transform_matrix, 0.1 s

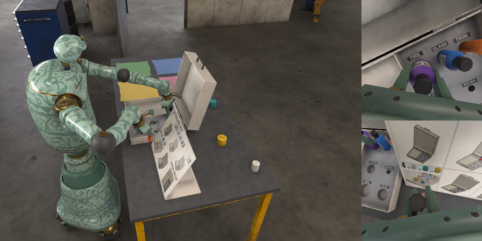R 443 -229 182, 46 19 -87, 37 -93 0, 18. L 628 64 75, 14 -11 -98, -63 -78 0, 44. Base. Camera 291 -1366 1160, 22 76 -61, 96 -26 1
right matrix: 0.809 0.371 0.456 0.443 0.320 -0.929 0.186 -0.229 0.493 -0.005 -0.870 0.182; gripper: 0.018
left matrix: 0.767 -0.626 0.141 0.628 -0.616 -0.780 -0.110 0.064 0.179 -0.003 -0.984 0.075; gripper: 0.044
base: 0.000 0.000 0.000

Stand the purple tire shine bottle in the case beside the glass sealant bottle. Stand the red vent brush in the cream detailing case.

right matrix: 0.809 0.370 0.456 0.443 0.320 -0.929 0.186 -0.229 0.493 -0.004 -0.870 0.183; gripper: 0.015
left matrix: 0.767 -0.626 0.141 0.629 -0.616 -0.780 -0.110 0.065 0.179 -0.003 -0.984 0.076; gripper: 0.058
